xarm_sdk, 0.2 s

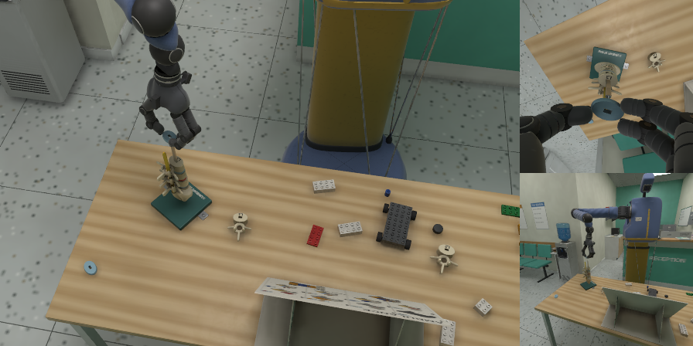R 531 -545 311, 18 -11 -98, 52 85 0, 33, tips 0 -29 159, 15 27 159, -15 26 160. Base. Camera 1377 -249 1415, -56 -5 -83, -6 100 -1
arm.set_servo_cartesian([531.5, -545.4, 311.2, 179.8, 12.3, 148.7])
arm.set_gripper_position(183)
arm.move_thumb(0.0, -29.0, 158.6)
arm.move_index(15.2, 26.7, 159.5)
arm.move_middle(-15.2, 25.9, 160.1)
base.move(0.0, 0.0, 0.0)

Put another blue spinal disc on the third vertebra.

arm.set_servo_cartesian([532.3, -544.6, 310.6, 180.1, 11.8, 149.7])
arm.set_gripper_position(161)
arm.move_thumb(0.0, -26.6, 157.5)
arm.move_index(15.2, 24.1, 158.3)
arm.move_middle(-15.2, 24.7, 159.7)
